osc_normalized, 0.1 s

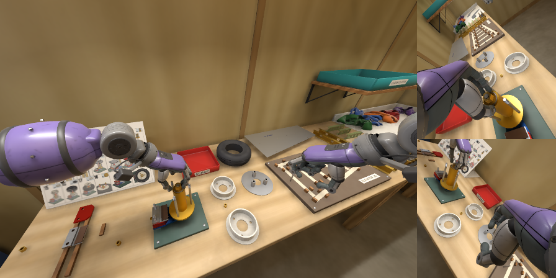R 419 -263 1067, 0 1 -100, 71 71 0, 20, tips 17 23 106, 17 71 107, 6 43 74, -10 40 66. L 454 111 1003, 0 0 -100, -44 90 1, 28, tips 15 -25 124, 23 -68 126, 6 -69 125, -10 -40 65. Base. Head 1 33. Camera 160 2 1372, 84 2 -54, 2 -100 0

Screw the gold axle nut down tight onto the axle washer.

[0.000, 0.000, 0.000, 0.000, 0.000, 0.000, 0.58, 0.000, 0.000, 0.000, 0.000, 0.000, 0.000, 0.000, 0.000, 0.000, 0.000, 0.000, 0.000, -0.003, -0.003, -0.001, 0.006, -0.001, 0.266, 0.40, 0.000, 0.000, 0.000, 0.000, 0.000, 0.000, 0.000, 0.000, 0.000, 0.000, 0.000, 0.000, 0.000, 0.000, 0.000, 0.000, 0.000]
